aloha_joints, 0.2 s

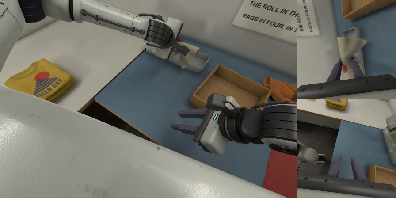R joints 64 44 -80 138 58 -65 15, 328 -3 105, 20 55 -81, 97 -22 9, 39. L joints 96 30 -115 95 36 -46 -5, 670 98 132, 77 -17 -61, -60 13 -79, 35. Torso joints 376. Base. Head 22 58. Camera 134 26 510, 49 20 -85, 37 -93 0
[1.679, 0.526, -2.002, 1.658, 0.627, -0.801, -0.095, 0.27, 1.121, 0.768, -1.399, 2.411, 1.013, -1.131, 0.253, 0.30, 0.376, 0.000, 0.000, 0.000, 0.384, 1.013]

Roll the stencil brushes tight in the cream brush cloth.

[1.682, 0.526, -2.002, 1.658, 0.633, -0.803, -0.099, 0.23, 1.122, 0.769, -1.399, 2.412, 1.013, -1.131, 0.254, 0.30, 0.376, 0.000, 0.000, 0.000, 0.385, 1.013]
